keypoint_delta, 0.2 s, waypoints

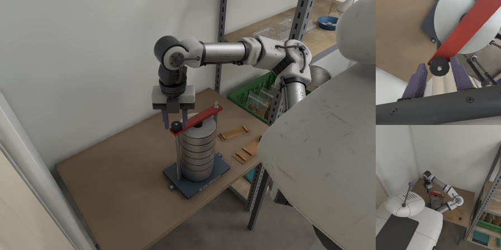R -43 519 562, 0 100 -1, 100 0 -2, 41. Base. Camera 809, -1 68 73, 100 2 0

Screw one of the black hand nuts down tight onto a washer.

R500500500506499473494501527
